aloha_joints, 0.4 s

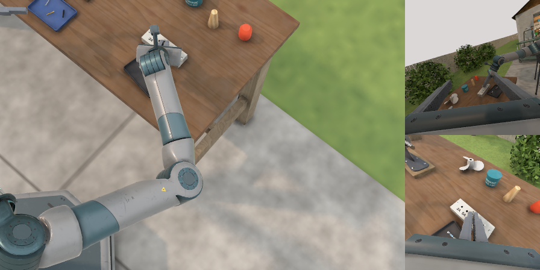R joints 59 22 -68 86 -136 58 -154, 782 -8 54, 55 38 -74, 57 -82 0, 5. L joints 8 37 22 124 -85 63 -40, 565 302 306, 65 -75 -7, -75 -64 -17, 128. Torso joints 756. Camera 173 -609 1567, 28 19 -94, 64 -77 3
[0.142, 0.642, 0.378, 2.170, -1.482, 1.095, -0.701, 1.00, 1.038, 0.384, -1.182, 1.502, -2.378, 1.014, -2.687, 0.04, 0.756]

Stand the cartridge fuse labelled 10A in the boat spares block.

[0.142, 0.642, 0.378, 2.170, -1.482, 1.095, -0.701, 1.00, 1.032, 0.384, -1.184, 1.495, -2.380, 1.003, -2.691, 0.04, 0.756]
